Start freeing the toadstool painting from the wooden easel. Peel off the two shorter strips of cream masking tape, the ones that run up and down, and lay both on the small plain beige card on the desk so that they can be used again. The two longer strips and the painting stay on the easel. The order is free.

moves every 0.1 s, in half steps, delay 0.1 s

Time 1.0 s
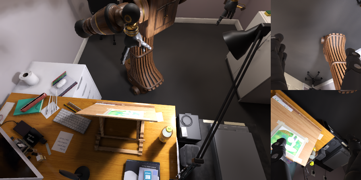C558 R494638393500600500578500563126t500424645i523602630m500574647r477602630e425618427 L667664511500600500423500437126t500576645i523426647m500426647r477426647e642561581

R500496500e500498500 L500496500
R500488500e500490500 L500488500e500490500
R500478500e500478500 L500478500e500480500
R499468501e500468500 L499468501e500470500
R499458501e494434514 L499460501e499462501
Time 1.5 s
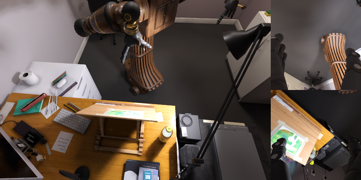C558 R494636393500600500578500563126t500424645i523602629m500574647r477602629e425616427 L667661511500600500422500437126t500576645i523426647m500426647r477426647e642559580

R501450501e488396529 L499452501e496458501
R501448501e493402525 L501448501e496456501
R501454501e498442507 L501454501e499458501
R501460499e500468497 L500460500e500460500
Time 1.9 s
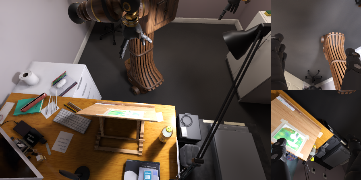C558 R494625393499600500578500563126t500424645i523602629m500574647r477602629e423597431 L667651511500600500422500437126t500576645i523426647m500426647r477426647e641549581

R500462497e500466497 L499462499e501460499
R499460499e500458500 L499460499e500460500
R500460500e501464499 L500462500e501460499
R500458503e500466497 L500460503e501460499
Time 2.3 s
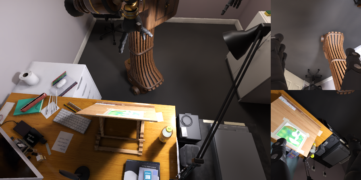C558 R494616393500600500578500563126t500424645i523602629m500574647r477602629e423588431 L667642511500600500422500437126t500576645i523426647m500426647r477426647e641540581

R500458503e500458500 L500458503e500460500
R500462500e500462500 L500460500e500460500
R500462500e500462500 L499460499e500460500
R500460500e500458500 L499460499e500460500
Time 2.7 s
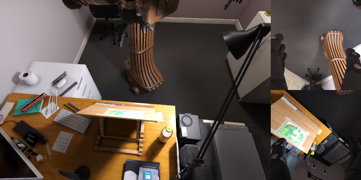C558 R494607393500600500578500563126t500424645i523602629m500574647r477602629e424580431 L667633511500600500423500437126t500576645i523426647m500426647r477426647e641532581

R500460500e500460500 L500460500e500460500
R500458500e500458500 L501460501e500460500
R500458500e500460500 L501460501e500460500
R500458500e500460500 L499458501e500460500
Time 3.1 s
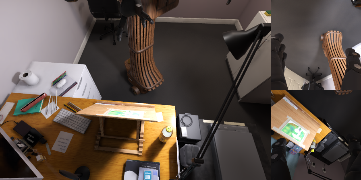C558 R494598393500600500578500563126t500424645i523602629m500574647r477602629e424570431 L667624511500600500422500437126t500576645i523426647m500426647r477426647e641523581

R500460500e500462500 L499458501e500460500
R499462501e500468497 L500462500e501460499
R499468501e504494486 L500468500e503464497
R500476500e513536470 L500478500e506470497
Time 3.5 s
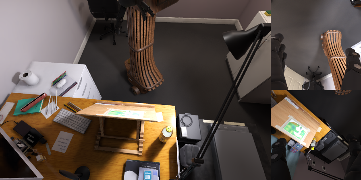C558 R494590393500600500578500563126t500424645i523602629m500574647r477602629e424562431 L667615511500600500423500437126t500576645i523426647m500426647r477426647e641514581

Re511532477 L500488500e504484499
hold
R499500501
hold
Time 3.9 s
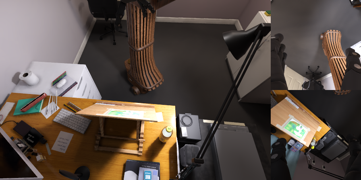C558 R494587393500600500578500563126t500424645i523602629m500574647r477602629e425567426 L667612511500600500423500437126t500576645i523426647m500426647r477426647e642510581

hold
R500498503t500501500m500499500 L499498501
R507504499502496496500t500509500m500491500
R516508497502494493500t500512500m500488500e501502499
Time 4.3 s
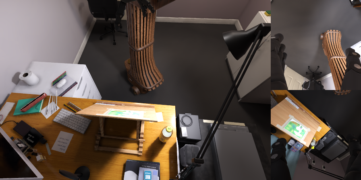C558 R494587393500600500578500563126t500425645i523602629m500573647r477602629e425565427 L667612511500600500423500437126t500576645i523426647m500426647r477426647e642510581

Rt500511499m500489499e498490504
R503500500501500499500t500508499m500490499
Rt500507500m500489500
Rt500507500m500488500
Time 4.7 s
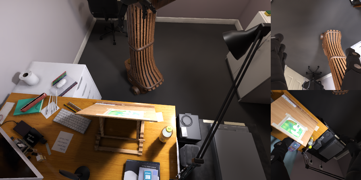C558 R496588392503600501576497565103t500438645i523602629m500559647r477602629e425565427 L667612511500600500423500437126t500576645i523426647m500426647r477426647e642510580

Rt500507500m500488499
Rt500507499m500488494
R499500499t500508500m500487489e505520490
Rt500508500m500487486e508528488
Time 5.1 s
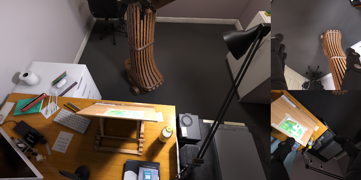C558 R496588393503600502576497565080t500445645i523602629m500543645r477602629e425564427 L667612511500600500423500437126t500576645i523426647m500426647r477426647e642510580

Rt500509497m500489490
Rt500510494m500490495
Rt500510490m500498498
Rt500511487m500496499
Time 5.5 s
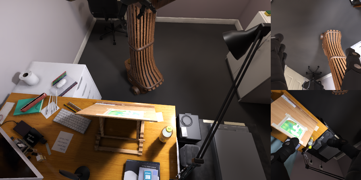C558 R496588392503600502576497565055t500456643i523602629m500528631r477602629e426568426 L667612511500600500423500437126t500576645i523426647m500426647r477426647e642509580

Rt500511489
Rt500509493m500497500
R501502499t500507497
R503506497t500501502
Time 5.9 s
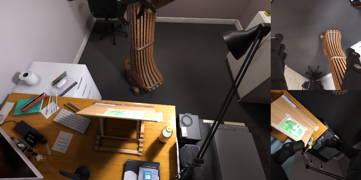C558 R496588393503600502576497565037t500469629i523602629m500524630r477602629e426568426 L667612511500600500423500437126t500576645i523426647m500426647r477426647e642509580

R507508496500500497500t500499502
R512510495502502496500t500503500
R515516492503502495500
R516520491502502493500
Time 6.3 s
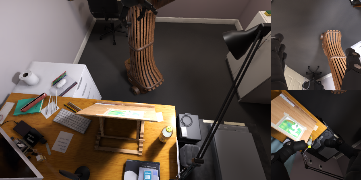C558 R498590392505600502576495564035t500471630i523602629m500524630r477602629e426567426 L667612511500600500423500437126t500576645i523426647m500426647r477426647e642509580

R520522490502504493500e502512496
R522526488502504493500t500501500e499494501
R523530487500504492500e501496499
R525532486502506490500e501502499
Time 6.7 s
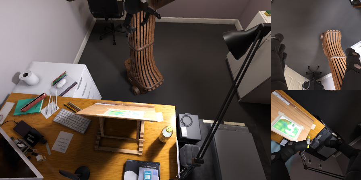C558 R502595389510599504577490562032t500474629i523602629m500524630r477602629e426568425 L667612511500600500423500437126t500576645i523426647m500426647r477426647e642509580

R526534484502506490500e501500499
R528538483501506489500e503500495
R529544482502508487500e503504495
R531548481502510487500e503502497
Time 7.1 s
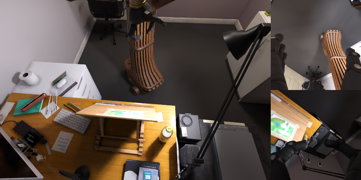C558 R508603386517598505579483559031t500475629i523602629m500524630r477602629e426568425 L667612511500600500423500437126t500576645i523426647m500426647r477426647e642510581

R531548481502510487500e501502499
R529552482502510487500e503504497
R528556480499510487500e506504495
R527558479499510487500e506504497
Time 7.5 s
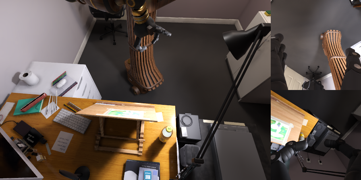C558 R515615382527596505581474552031t500475629i523602629m500524630r477602629e427568424 L667612511500600500423500437126t500576645i523426647m500426647r477426647e642509581

R525560480501512486500e506502495
R522564480499512487500e502504496
R518566481499512487500e503504497
R515566481499514487500e503504497
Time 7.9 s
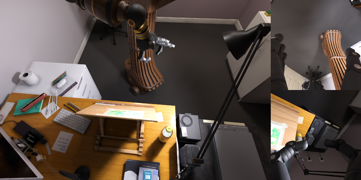C558 R520629377536593502583466545031t500475629i523602629m500524630r477602629e428569423 L667612511500600500423500437126t500576645i523426647m500426647r477426647e642510581

R511568482496514487500e506508495
R508570485496514487500e506510495
R504570486498514489500
R499572487496514490500
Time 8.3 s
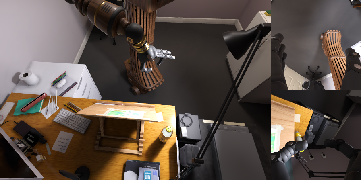C558 R523644373545589497583459537031t500475629i523602629m500524630r477602629e429570422 L667612511500600500423500437126t500576645i523426647m500426647r477426647e642509580

R496572490495516488500
R493572493498518483500
R491570490500524473500
R486562481501530465500e471574528
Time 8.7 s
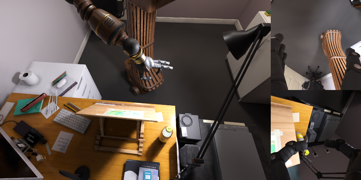C558 R523660371553584489583451527031t500475629i523602629m500524630r477602629e430570421 L667612511500600500423500437126t500576645i523426647m500426647r477426647e642509581

R483546469495532461500e468578536
R480528459485530465500
R476520455476524476500
R470516454471520486500
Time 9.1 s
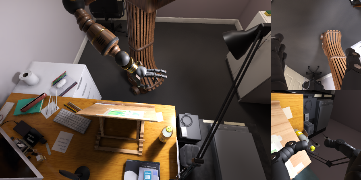C558 R519671364570566472571430512031t500475629i523602629m500524630r477602629e424586428 L667612511500600500423500437126t500576645i523426647m500426647r477426647e642510581

R466514458468518494500
R458518462467520502500
R452520465470520505500
R448522469471520510500
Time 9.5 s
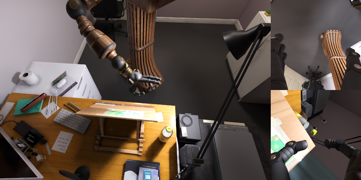C558 R512674354567552448569430519031t500475629i523602629m500524630r477602629e421597435 L667612511500600500423500437126t500576645i523426647m500426647r477426647e642510581

R445524474474520516500
R440530481479522519500
R437532487482522522500
R435534491485520522500
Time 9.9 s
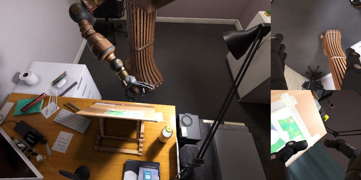C558 R499680347552547429579442520031t500475629i523602629m500524630r477602629e420606442 L667612511500600500423500437126t500576645i523426647m500426647r477426647e642510581

R437536495489518523500
R438538502490518525500
R439538506493518525500
R443538511497518524500
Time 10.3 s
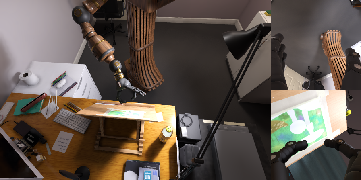C558 R484688346533547418590459512031t500475629i523602629m500524630r477602629e419612448 L667612511500600500423500437126t500576645i523426647m500426647r477426647e642510581

R447536515500516524500
R449536518502514523500
R452536519503512521500
R456534520505512520500
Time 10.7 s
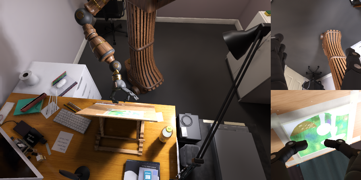C558 R472697349514551415597476501031t500475629i523602629m500524630r477602629e420618453 L667612511500600500423500437126t500576645i523426647m500426647r477426647e642510581

R461530522506510519500
R465526521508508517500
R471524518506508516500
R475522517505508512500
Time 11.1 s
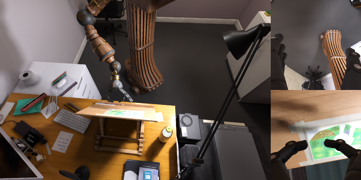C558 R462704354500555417599491493031t500475629i523602629m500524630r477602629e420621457 L667612511500600500423500437126t500576645i523426647m500426647r477426647e642510581

R479516516504506510500
R484512515505504509500
R488510511504502507500
R493506507
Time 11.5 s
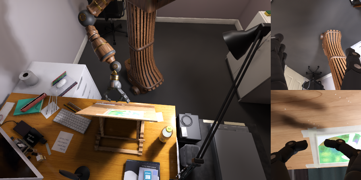C558 R457708357491558419599499488031t500475629i523602629m500524630r477602629e421623459 L667612511500600500423500437126t500576645i523426647m500426647r477426647e642510581

R496502504
R499500501
hold
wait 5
R498512483
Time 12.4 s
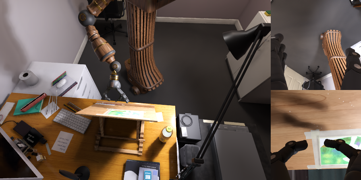C558 R456709358490558419599501488031t500475629i523602629m500524630r477602629e421624460 L667612511500600500423500437126t500576645i523426647m500426647r477426647e642510581

R496526466
R496530463501498499500
R496528466
R496520474
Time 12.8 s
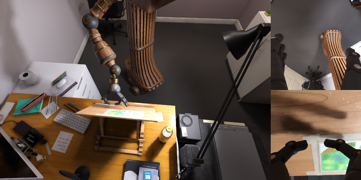C558 R456714352491559419599501489031t500475629i523602629m500524630r477602629e426630460 L667612511500600500423500437126t500576645i523426647m500426647r477426647e642510581

R498512486499500499500
R499504493
R499502496
R499504496
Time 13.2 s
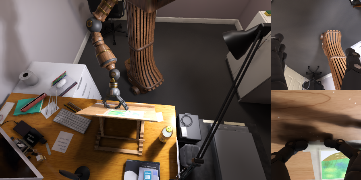C558 R455717348491558419599500489031t500475629i523602629m500524630r477602629e430634459 L667612511500600500423500437126t500576645i523426647m500426647r477426647e642510581

R499504496
R499504496r500499501
hold
hold
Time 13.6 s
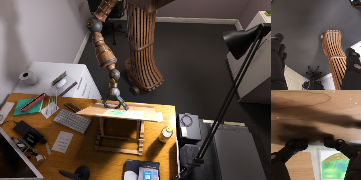C558 R455717348492558419599500490031t500475628i523602629m500523630r477602629e430635459 L667612512500600500423500437126t500576645i523426647m500426647r477426647e642510581

R499506499t500504500m500496501r500501500
R499508499
R499508499m500496501
Rt500503501m500496501
Rt500498501m500496501
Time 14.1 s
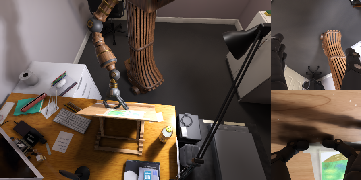C558 R455718348492558419599500490024t500478628i523602629m500520630r477603629e430635459 L667612512500600500423500437126t500576645i523426647m500426647r477426647e642510580

Rm500496501
Rm500495500
hold
Rm500496501
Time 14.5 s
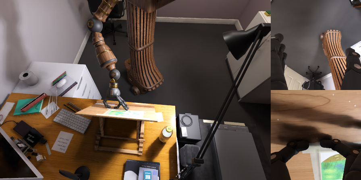C558 R455718348492558419599500490020t500477628i523602629m500515630r477602630e431635459 L667612512500600500423500437126t500576645i523426647m500426647r477426647e642510580

Rt500501501m500501501
Rt500503500i500499501m500497499r500500499
Rt500506498i500496503m500494497r500497502
Rt500506498i500494505m500492496r500494505
Ri500494505r500492507
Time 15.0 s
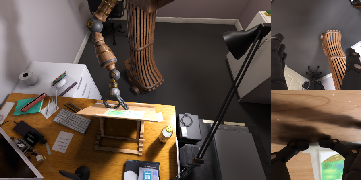C558 R455718348492558419599500490018t500478629i523600631m500514630r477601631e431635459 L667612512500600500423500437126t500576645i523426647m500426647r477426647e642510580

Rt500506498i500494505r500491508
Ri500494505r500490507
Rt500506498i500494505
R496504496503506503500t500506498i500494505m500492496r500490507
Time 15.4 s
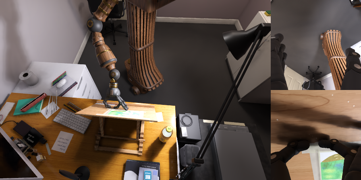C558 R456718348493558419600499491015t500478629i523598633m500511630r477598633e430635459 L667612512500600500423500437126t500576645i523426647m500426647r477426647e642510581

R496502496501508504500t500507498i500494505m500495499
R497502497501508504500
R497502497501508504500t500507497i500493505m500497500r500492506
R497500497501510504500t500508497i500492506m500497500
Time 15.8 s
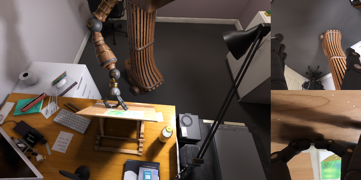C558 R456717349492558419600500490007t500480630i523596635m500504627r477596635e430635460 L667612512500600500423500437126t500576645i523426647m500426647r477426647e642510581

Rt500509497m500497500
R499502496t500509496m500497500
R499502499500500500500t500510496
R500502497m500497500
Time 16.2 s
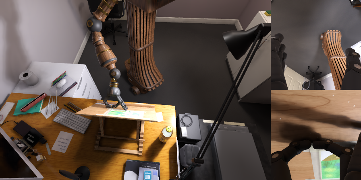C558 R455717349491558419599501490002t500482631i523595636m500501627r477595636e430635460 L667612512500600500423500437126t500576645i523426647m500426647r477426647e642510581

Rt500510496
Rm500498499
Rt500510495m500498499
Rm500497499
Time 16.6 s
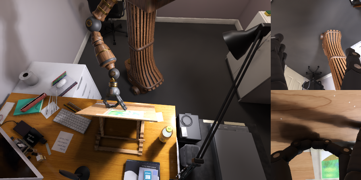C558 R455717350493558419600500491000t500484631i523593638m500499627r477593637e429634460 L667612512500600500423500437126t500576645i523426647m500426647r477426647e642510581

R503498497503508503500
R504494499504510504500t500510495
R504492499504512507500m500497499
R504490499504514507500t500510495
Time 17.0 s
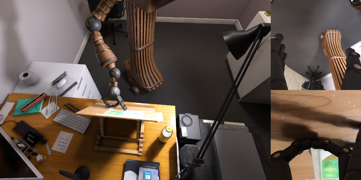C558 R455717350489560421599503488000t500484631i523592638m500499628r477593637e429634459 L667612512500600500423500437126t500576645i523426647m500426647r477426647e642510581

R503488500505516506500
R503486500505516506500m500496498
R501490499504512504500t500510494
hold
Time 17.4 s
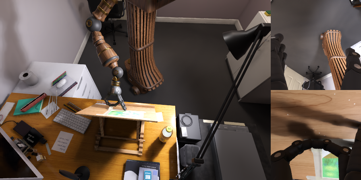C558 R455714351480562424598508481000t500485631i523590640m500499628r477593637e429634459 L667612511500600500423500437126t500576645i523426647m500426647r477426647e642510581

hold
R506498495
R510500494t500508495i500502499m500499499r500497502
R512498492t500503496i500507494m500507501r500503498
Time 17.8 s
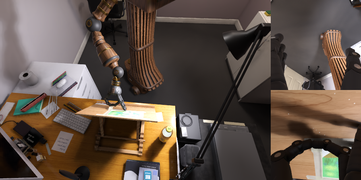C558 R455714351480562424598508481000t500485632i523589640m500499628r477593637e429634458 L667612512500600500423500437126t500576645i523426647m500426647r477426647e642510581

R513498491t500497498i500508494m500515502r500511491
R513496491t500496498m500516502r500508493
R510496494t500497498i500506495r500506494
Rm500509502r500504496
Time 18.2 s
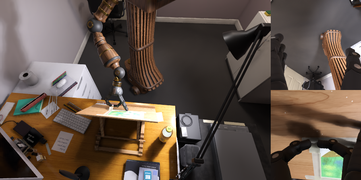C558 R457714350479562425597508479013t500481631i523595636m500511629r477599632e431635458 L667612511500600500423500437126t500576645i523426647m500426647r477426647e642510581

Rt500501497i500504497r500503497
R501498499t500502497i500505496m500501500
Rm500499500r500504496
Rt500507499i500506495m500496500
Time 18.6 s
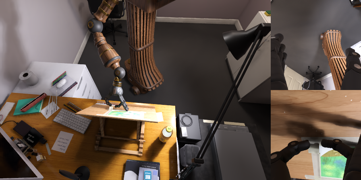C558 R457714350478562425597508479021t500479629i523597634m500518631r477599632e431635458 L667612511500600500423500437126t500576645i523426647m500426647r477426647e642510581

Rt500506500m500495500r500504497
Rm500495500
Rt500506499m500495500
Rm500500499
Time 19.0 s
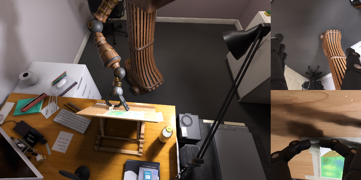C558 R457714350478562425597508479015t500481631i523602630m500513631r477602630e431635458 L667612511500600500423500437126t500576645i523426647m500426647r477426647e642510581

Rt500507498
Rm500501500
Rt500507498
Rt500507498
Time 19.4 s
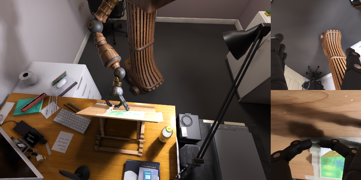C558 R457714350478562425597508478013t500483631i523602630m500514630r477603629e431636458 L667612511500600500423500437126t500576645i523426647m500426647r477426647e642510581

hold
Rt500508497
hold
R503498500t500507497
